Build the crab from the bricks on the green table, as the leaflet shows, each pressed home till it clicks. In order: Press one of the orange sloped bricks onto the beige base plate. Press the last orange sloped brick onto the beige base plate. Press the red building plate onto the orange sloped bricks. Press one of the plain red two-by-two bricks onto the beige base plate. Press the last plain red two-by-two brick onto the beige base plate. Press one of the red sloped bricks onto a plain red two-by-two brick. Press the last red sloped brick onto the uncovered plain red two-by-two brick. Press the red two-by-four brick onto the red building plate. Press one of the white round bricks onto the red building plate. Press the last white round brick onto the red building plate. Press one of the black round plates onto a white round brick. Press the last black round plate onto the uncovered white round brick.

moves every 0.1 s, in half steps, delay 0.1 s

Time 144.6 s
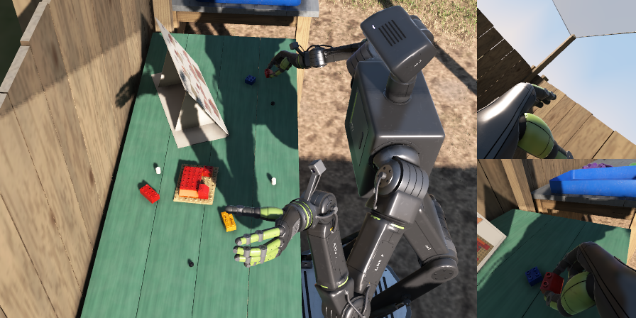C548 R537857680432572488483500599015t515527624i516568625m507545563r490543556l478542551e636788634 L503720405402483490484535592096t515512623i521394624m504394625r487393622l472396602e568806408

R455476402500506500500
R454482400500506500500e498548472
R453486398500508500500e487552473
R453490398500508500500e476556474
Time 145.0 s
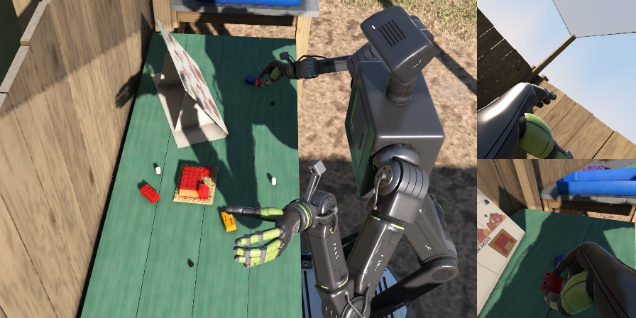C548 R527852659431572492489500599015t515527624i516568625m507545563r490543556l478542551e636799628 L503720405402484490484535592096t515512623i521394624m504394625r487393622l472396602e568806408

R454492400500508500500e469560473
R454492400500506500500e461562470
R454494400500506500500e452564465
R454496400500508500500t503519495e444566458
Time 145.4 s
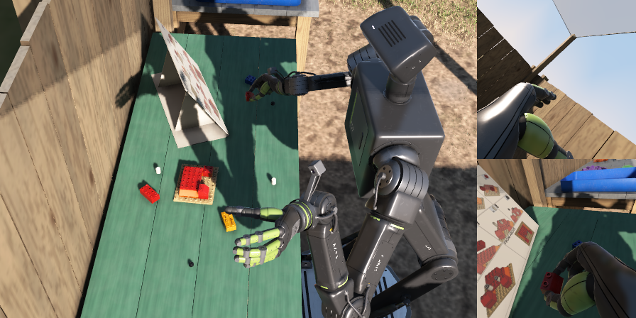C548 R517851637431572496494500600015t515527624i516568625m507545563r490543556l478542551e628812621 L503720405402484490484535592096t515512623i521394624m504394625r487393622l472396602e568806408

R454498400500508500500e438566450
R453498398500506500500e434564443
R454500400500506500500e433558435
R454502400498508501500e430552429
